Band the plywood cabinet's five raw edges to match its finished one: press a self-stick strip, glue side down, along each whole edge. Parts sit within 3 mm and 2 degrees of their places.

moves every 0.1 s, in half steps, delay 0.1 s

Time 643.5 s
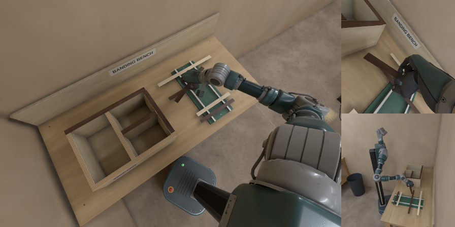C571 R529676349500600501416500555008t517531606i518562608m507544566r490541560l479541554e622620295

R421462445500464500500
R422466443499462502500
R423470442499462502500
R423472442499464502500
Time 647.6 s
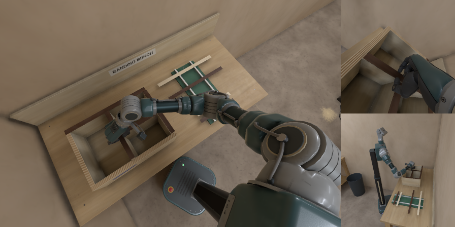C571 R453676283501600500417501445008t517531606i518562608m507544566r490541560l479541554e551637306

hold
R501504496500498500500i501496499
R501506496t500501500i500499500
R501506496t500499500i500501500
R501504496498500499500t500498500
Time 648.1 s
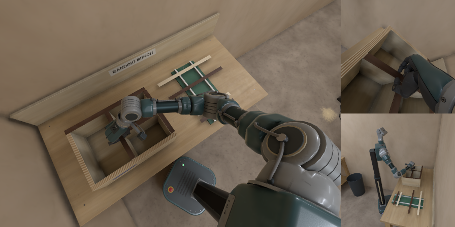C571 R453677283501600500417501444008t517531606i518563608m507544566r490541560l479541554e551638306

Rt500497500i500502499
R502500497500500500500t500497501i500503500
Rt499496500i499506500m500500501r500500501l500500501
Rm500500504r500500502l500499502
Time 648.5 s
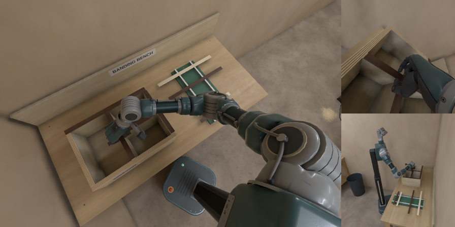C571 R453678283502600499417501444012t517528607i518565608m507544566r490541560l479541554e551638306

Rm500500506r500498503l500498503
R499500497t500499500m500500506r500499503l501498503
R499498497r500500502
R499490497r500500502l501500502
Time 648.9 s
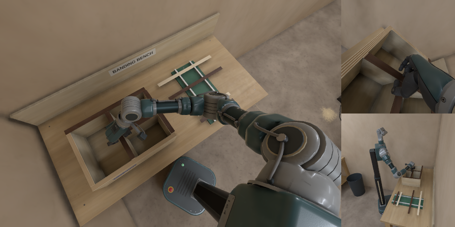C571 R453678283502600500417501444017t517525606i517569608m507544571r490540562l478539557e551638306

R501480498r500500502
R505468503m500500501r500500502
R511458512501500503500r500501501l500500501
R525452531504500512500
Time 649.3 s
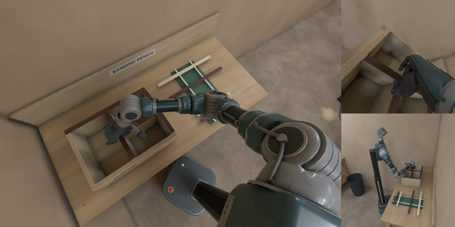C571 R453674283502600500417501444017t517525606i517570608m507544574r490540565l479539559e551637307

R542456549508500520500
R562466563511502527500
R572478569515502532500
R577490568519502532500i500499500
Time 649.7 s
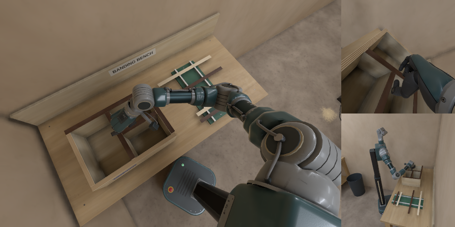C571 R461665293488599505417493444017t517524606i517570608m507544574r490540566l479539560e566632313

R579498562522502529500e628452510
R579502558526502527500e622444504
R580506553527504525500e614434502
R577508547523512523500e605446483
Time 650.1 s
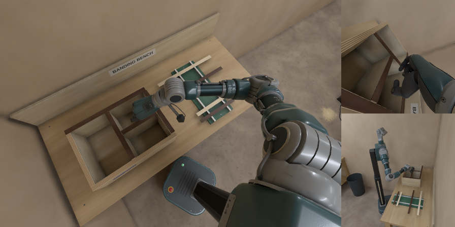C571 R477663308466592521420484443017t517524606i517569608m507544574r490540566l479539560e593622316

R572510540519520522500
R569512534516526523500
R568512531514530522500
R571514530512532518500
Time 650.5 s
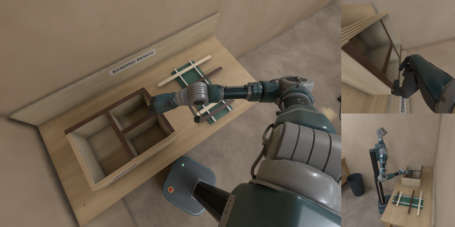C571 R492665318455580539417477450017t517524606i517569608m507544574r490540566l479539560e614616308

R572516529509532516500
R573518527504534512500
R573518527499536509500
R573518524494538506500
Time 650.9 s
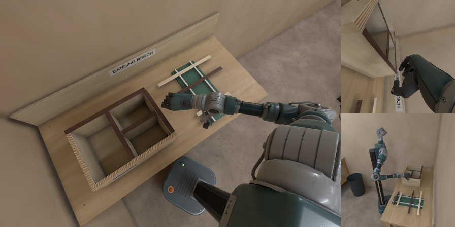C571 R508667325456572554410468469017t517524606i517569608m507544574r490540566l479539560e627620285

R569518522491538503500
R564516519487534501500
R559516515481532499500
R555516515479532498500
